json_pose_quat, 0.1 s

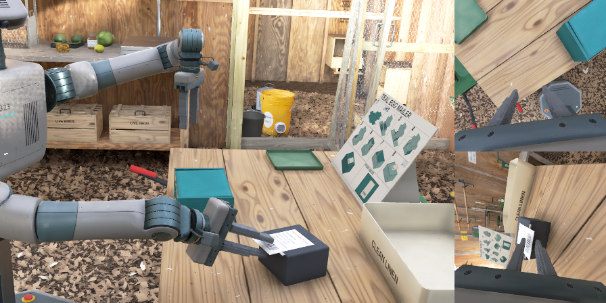R 920 -169 927, 61 68 -42, -28 -31 -91, 25. L 502 338 1011, 0 -1 -100, 0 -100 1, 64. Base. Camera 1197 -1180 1510, -33 88 -33, 93 36 5
{"right": {"position": [0.920, -0.169, 0.927], "rotation": [0.503, -0.787, 0.300, -0.193], "gripper": 0.025}, "left": {"position": [0.502, 0.338, 1.011], "rotation": [0.004, 1.000, 0.001, 0.000], "gripper": 0.064}, "base": [0.000, 0.000, 0.000]}

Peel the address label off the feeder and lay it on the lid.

{"right": {"rotation": [0.503, -0.787, 0.301, -0.194], "gripper": 0.002}}
